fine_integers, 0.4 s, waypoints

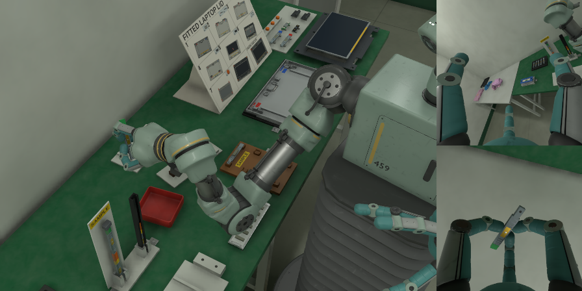R 418 -533 1086, 1 -90 -44, 97 -9 21, 13, tips 0 -18 131, 12 6 131, -9 6 132. L 431 55 1255, 61 -79 -11, -78 -56 -28, 142, tips 0 82 147, 71 -41 147, -71 -41 147. Base. Camera 894 128 1881, -54 -44 -72, -63 78 0
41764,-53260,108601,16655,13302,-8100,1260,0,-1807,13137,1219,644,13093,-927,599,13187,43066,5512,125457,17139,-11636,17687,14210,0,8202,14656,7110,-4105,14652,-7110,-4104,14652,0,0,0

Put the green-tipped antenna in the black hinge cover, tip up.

46970,-47769,107101,11905,13122,-10387,31,0,-1201,12815,1254,313,13009,-734,65,12923,43075,5458,125430,17130,-11647,17696,14210,0,8202,14656,7110,-4105,14652,-7110,-4105,14652,6,-14,3
